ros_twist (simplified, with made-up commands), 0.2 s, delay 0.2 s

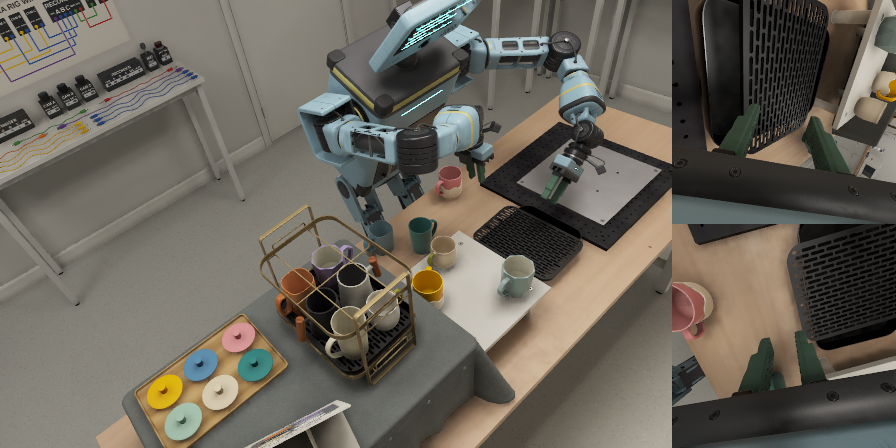R 314 54 211, 12 8 -99, 99 -1 12, 25. L 487 184 136, 2 -73 -68, -8 -68 73, 53. Base. Camera 1071 -899 1237, -63 36 -69, 62 77 -16

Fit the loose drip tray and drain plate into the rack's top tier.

right_twist: {linear: {x: -0.022, y: 0.023, z: -0.070}, angular: {x: 0.00, y: 0.00, z: 0.00}}
right_gripper: {position: 0.025}
left_twist: {linear: {x: 0.001, y: -0.002, z: -0.004}, angular: {x: 0.03, y: 0.03, z: 0.02}}
left_gripper: {position: 0.053}
cmd_vel: {linear: {x: 0.000, y: 0.000}, angular: {z: 0.00}}
